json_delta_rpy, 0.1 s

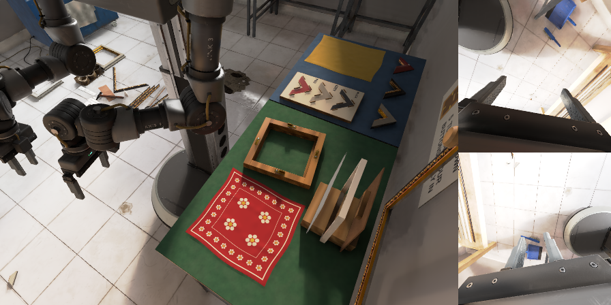R 454 -202 129, 23 -4 -97, -94 -29 -21, 36. L 389 8 129, 22 -4 -97, 94 29 21, 110. Base. Camera 501 547 741, -49 -32 -81, -49 87 -5

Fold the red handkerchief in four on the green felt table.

{"left": {"position": {"x": -0.1, "y": 0.5, "z": -0.2}}, "base": {"forward": -0.5, "left": 0.0, "turn_left": 1.4}}
